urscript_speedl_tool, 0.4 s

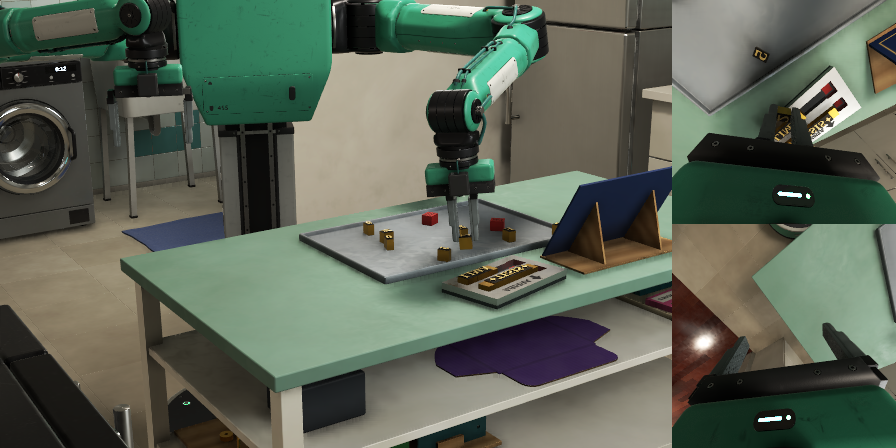R -319 350 1695, 0 100 0, 99 0 12, 110. L 207 513 1632, 10 99 -2, 98 -10 -18, 20. Base. Camera 1450, -1 29 96, 100 2 0

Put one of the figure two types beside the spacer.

speedl(in_tool([0.000, 0.000, 0.000, 0.00, 0.00, 0.00]), a=5) # right
rq_move(0) # right
speedl(in_tool([-0.014, 0.113, 0.040, -0.06, -0.16, 1.24]), a=5) # left
rq_move(255) # left
set_base([0.000, 0.000, 0.000])
